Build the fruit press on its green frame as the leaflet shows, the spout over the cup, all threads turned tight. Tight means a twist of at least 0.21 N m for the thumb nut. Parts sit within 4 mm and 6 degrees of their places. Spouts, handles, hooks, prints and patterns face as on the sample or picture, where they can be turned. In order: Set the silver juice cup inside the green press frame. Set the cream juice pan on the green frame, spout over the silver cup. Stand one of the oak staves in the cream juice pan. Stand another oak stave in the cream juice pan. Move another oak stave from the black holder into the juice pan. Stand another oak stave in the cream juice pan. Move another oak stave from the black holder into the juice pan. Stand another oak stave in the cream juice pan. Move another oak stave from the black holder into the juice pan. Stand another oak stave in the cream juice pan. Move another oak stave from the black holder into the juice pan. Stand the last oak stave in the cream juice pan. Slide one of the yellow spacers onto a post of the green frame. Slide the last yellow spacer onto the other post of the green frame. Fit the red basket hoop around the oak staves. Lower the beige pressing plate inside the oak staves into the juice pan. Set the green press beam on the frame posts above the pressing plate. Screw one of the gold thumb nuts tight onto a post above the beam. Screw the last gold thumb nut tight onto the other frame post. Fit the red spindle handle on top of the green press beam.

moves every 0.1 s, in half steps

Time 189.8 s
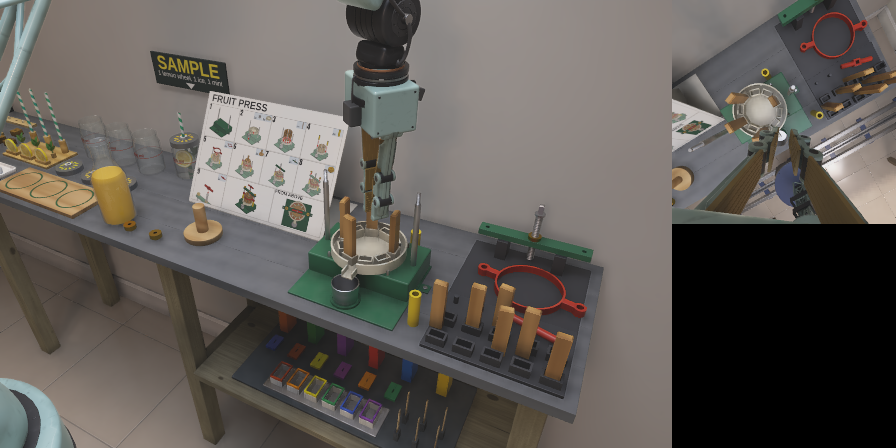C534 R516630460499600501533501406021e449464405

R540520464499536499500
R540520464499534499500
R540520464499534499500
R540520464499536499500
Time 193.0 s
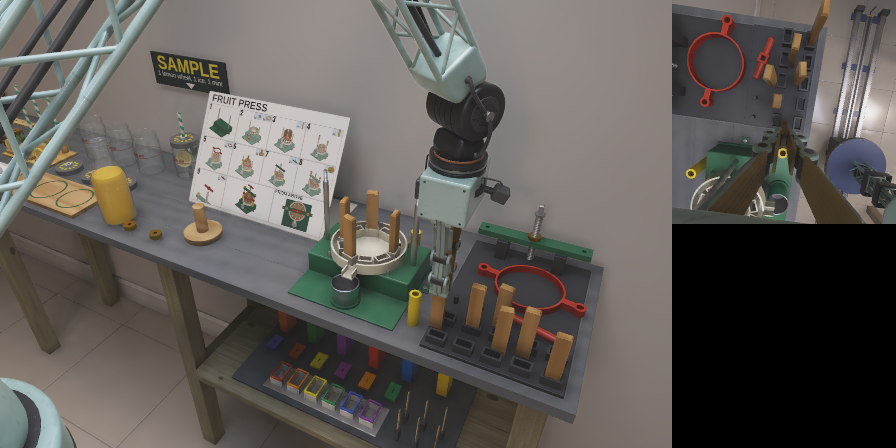C534 R543657435499600500451500413011e478481399

hold
R500500500500500500497
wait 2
R500478500
R499450501
R496420507500498500500
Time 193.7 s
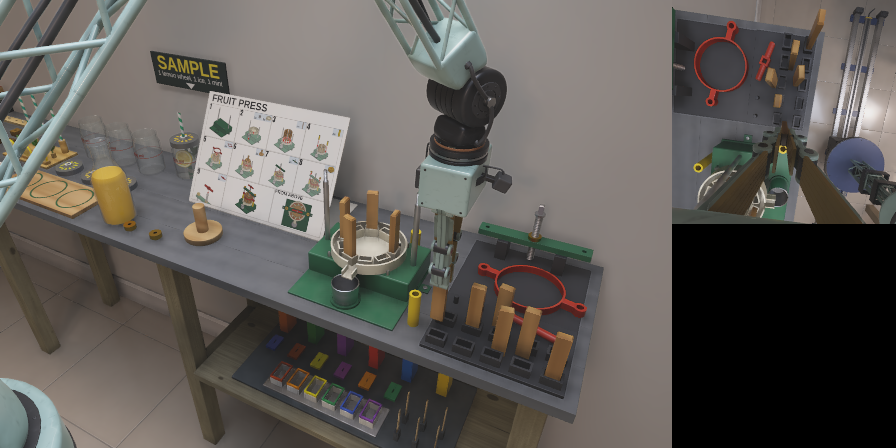C534 R543649435500600500451500413011e475478398

R494406513500494500500
R484400526500488500500
R475402540499482501500
R465416557499474501500
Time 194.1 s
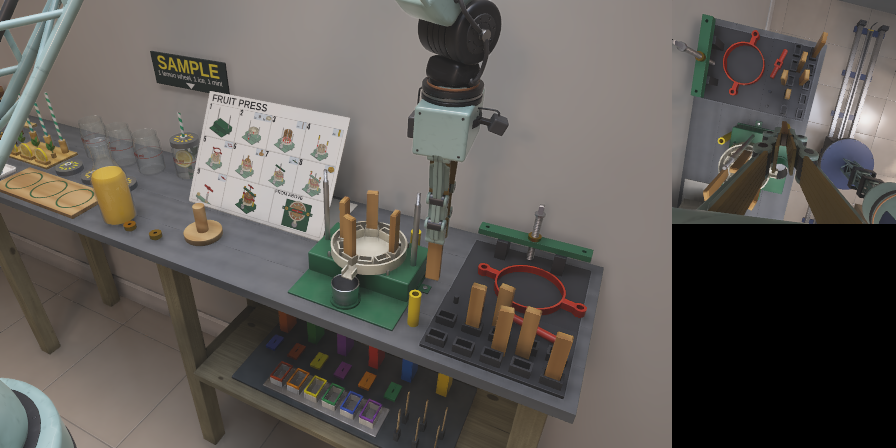C534 R539628442500600500461500408011e463468395

R460426569499468501500
R453438576499466501500
R449448584500464503500
R448454585500462503500
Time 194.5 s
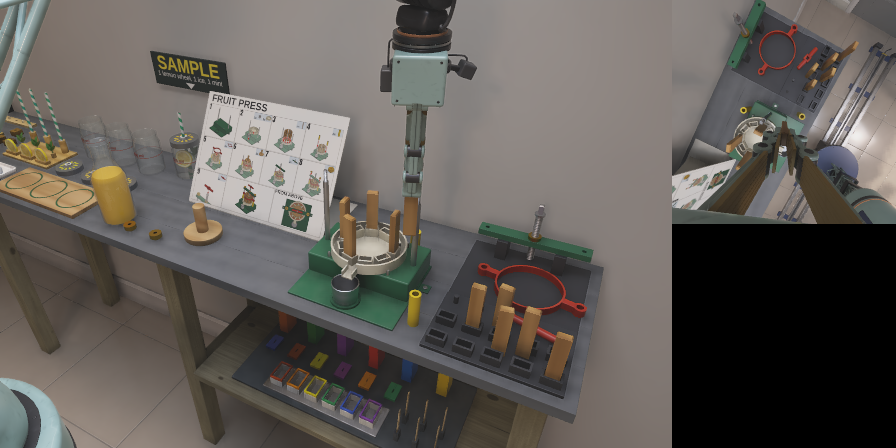C534 R529615459500600499486499401011e452464399

R451454585501462501500
R451454585501462501500
R449456584500462503500
R449462584502462504500
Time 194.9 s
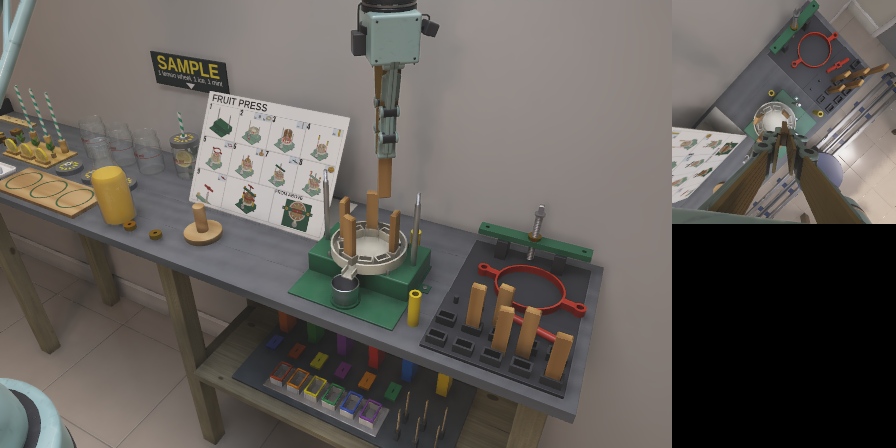C534 R518605477501600499515499401011e444462406

R449474584503462503500
R452504578503464503500
R459542570501468501500
R473580548501478501500
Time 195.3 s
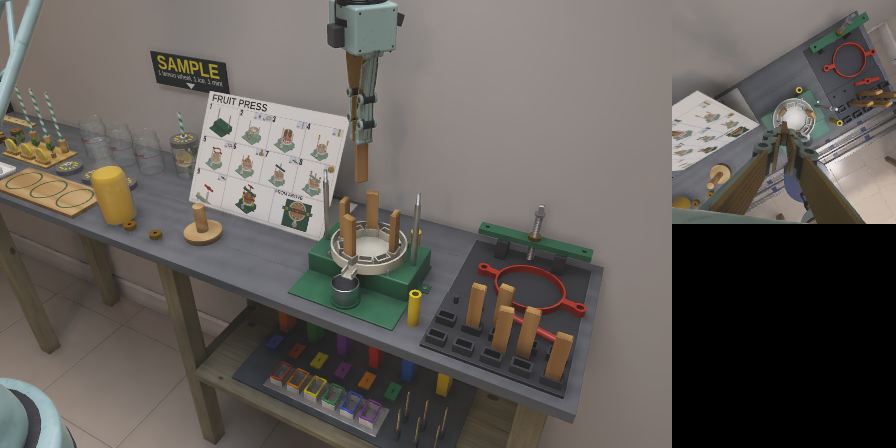C534 R508608493500600498540498408011e440465415

R487600523503490503500
R497608506
R500604500
R499578499
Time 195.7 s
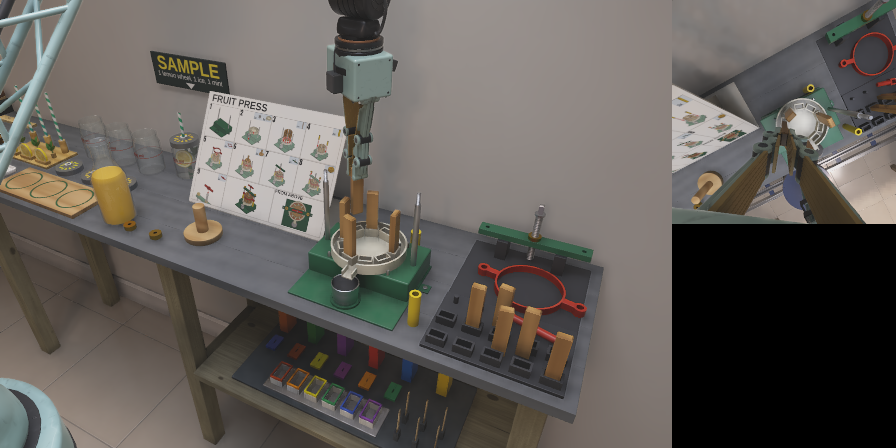C534 R507630495499600499542499409011e446473424

R500554497
R501526499
R500510500501500499500
R500500500
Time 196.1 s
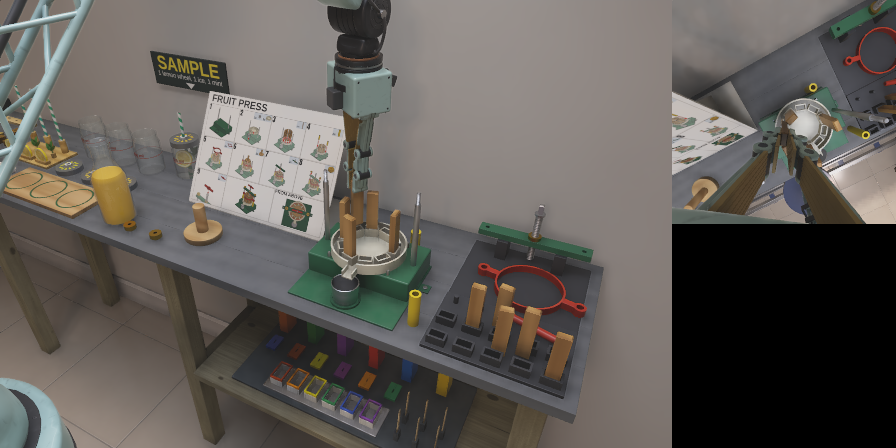C534 R507635495500600500542500409011e448476426

hold
R500502500
R499508499
R499516499
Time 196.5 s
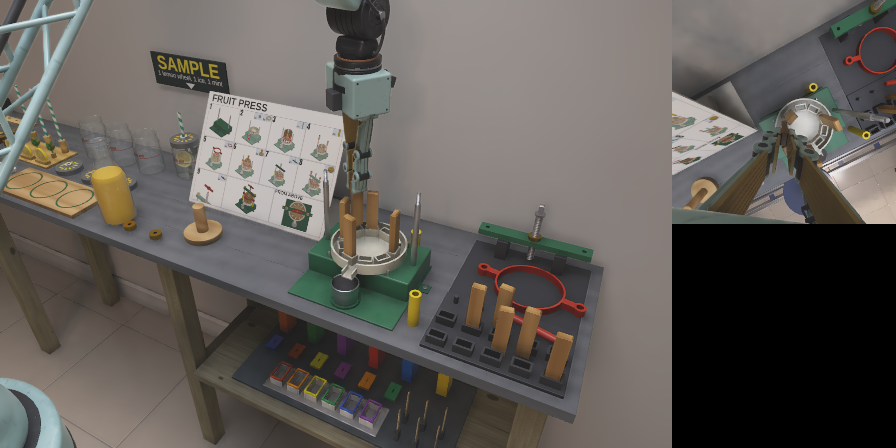C534 R507636494500600500542500409011e448476426

R499518499
R500516500
R500518500
R500522500
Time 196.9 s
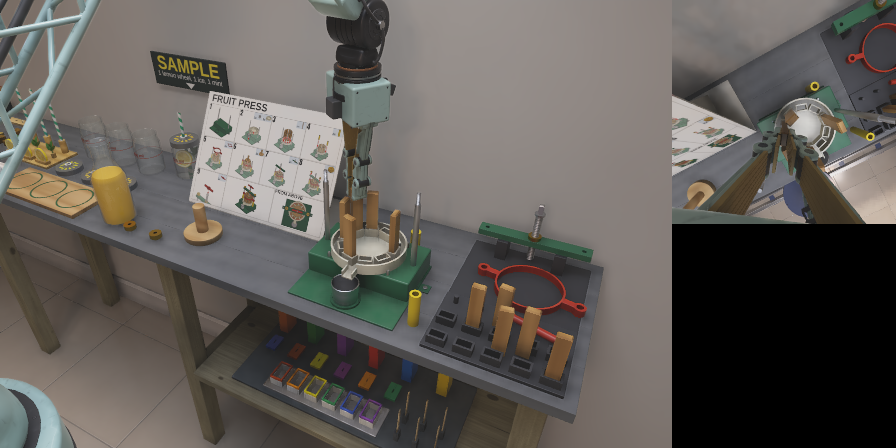C534 R507641494500600500542500409011e449477428

R500522500
R499518499
R500510500
hold
R500502500
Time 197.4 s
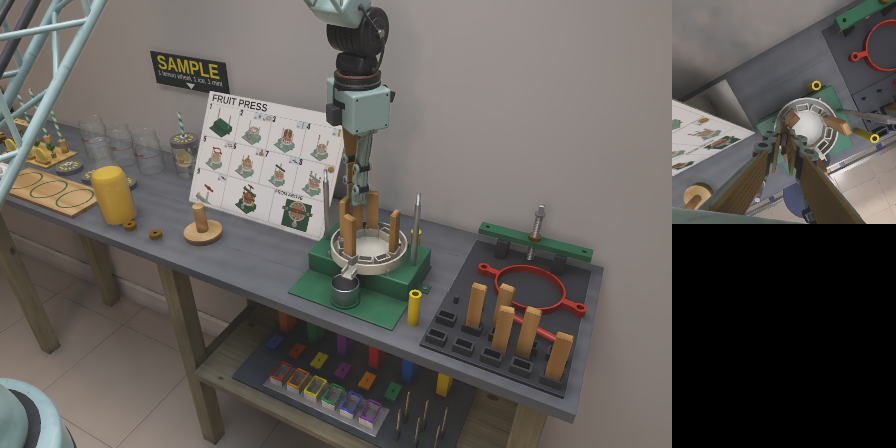C534 R507643494500600500542500409011e451479429

hold
R500502500500500500509
hold
hold
hold
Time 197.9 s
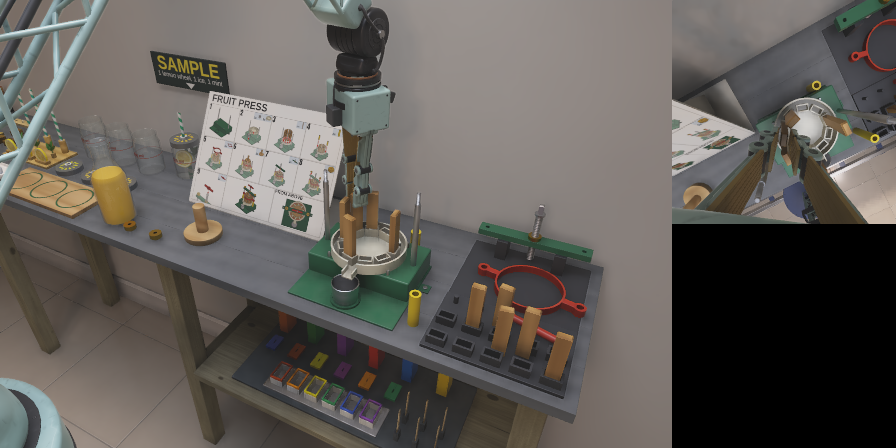C534 R507644494500600500542500409020e451479429

hold
hold
R500478500
R500454497
R504426487500504500500
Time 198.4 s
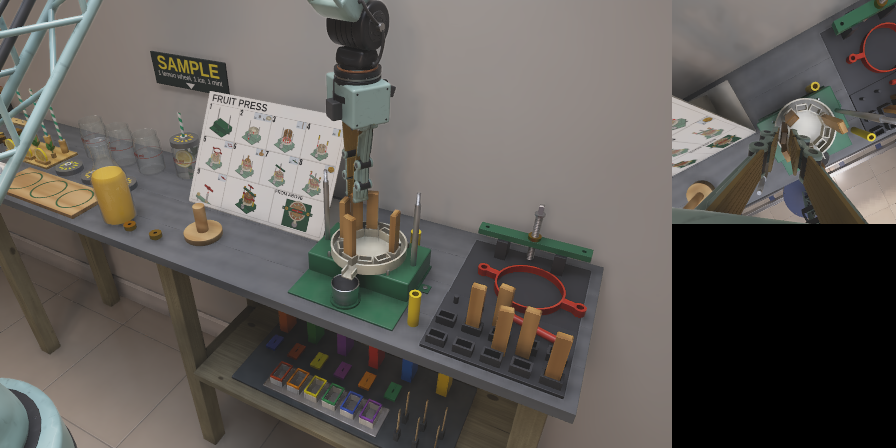C534 R507639494500600500542500409020e449477427

R510416474500510500500
R520426445499518501500
R530452422499526501500
R542488408499530501500
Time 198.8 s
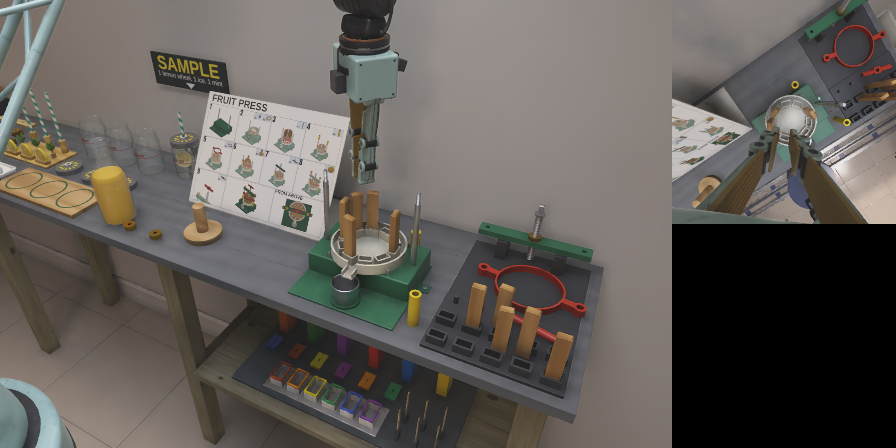C534 R511624483500600500530500405020e446468415

R547512405499534501500
R552526409497534500500
R556530413497534500500
R561530417497534500500
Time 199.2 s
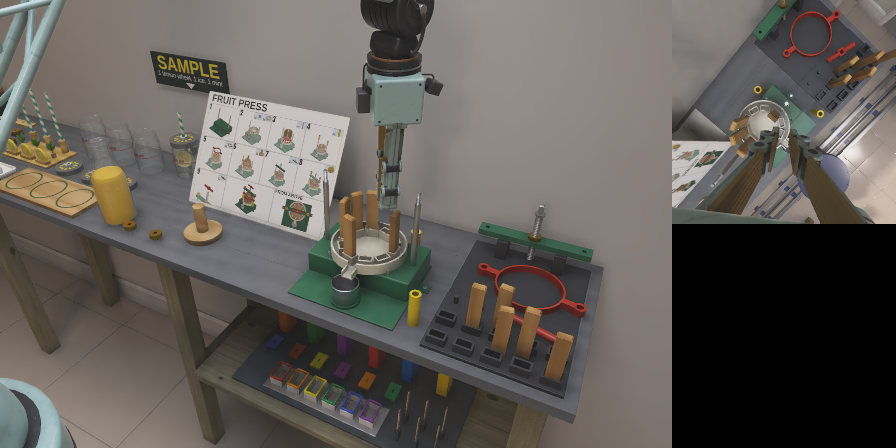C534 R522628464499600501505501400020e453467406

R566532420497534497500
R571532424497534497500
R572532428497534497500
R578534433497532497500
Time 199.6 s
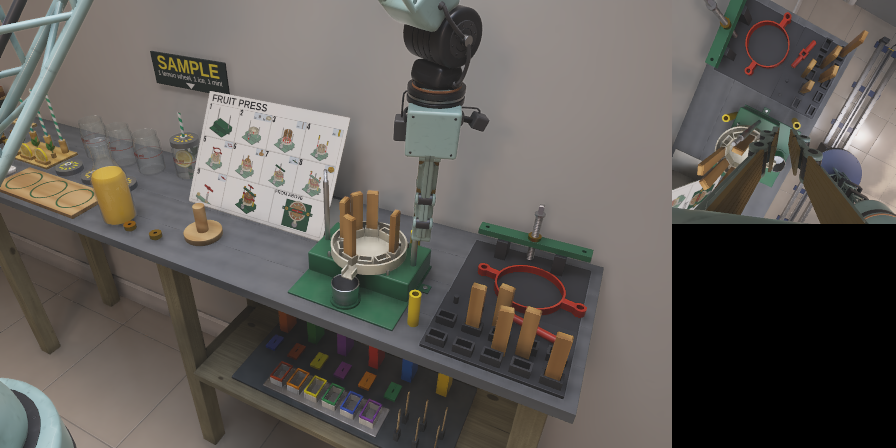C534 R537635447499600501479500402020e464471399

R580530437497532497500
R582530444497532497500
R580528453498530496500
R563520465498522496500
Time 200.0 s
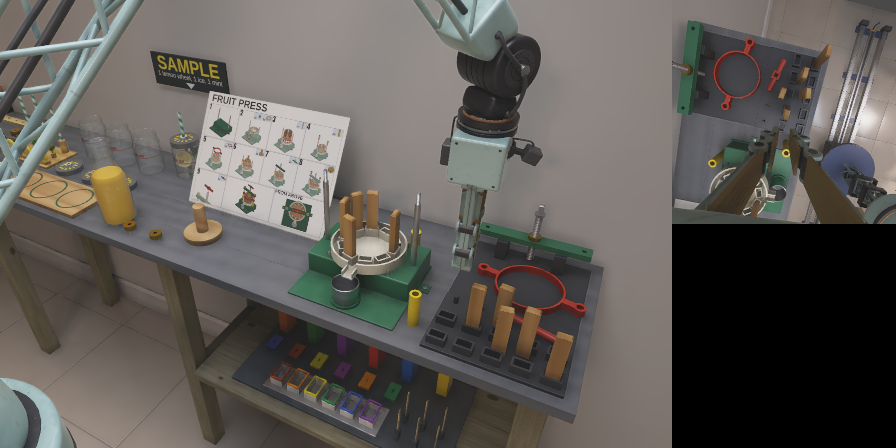C534 R554641435499600500456500410020e477478395

R543514476498514496500
R522508490
R507502498500502497500
hold
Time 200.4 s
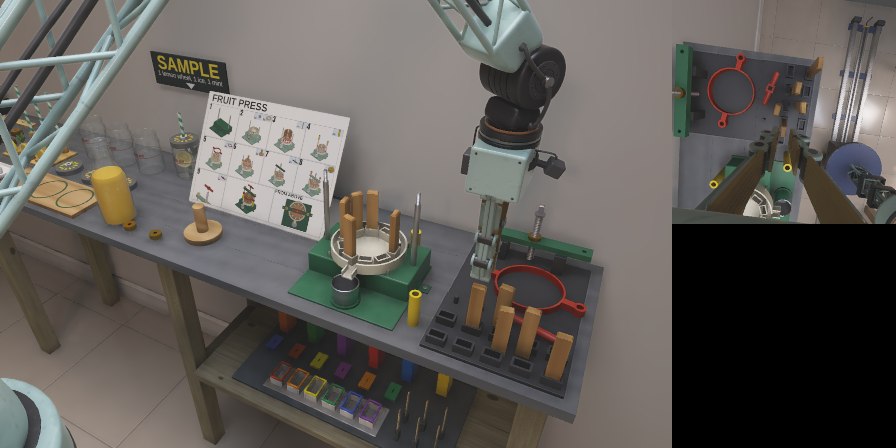C534 R560643431499600500450500413020e481481393

hold
R499516501
R499536501499498499500
R500550503
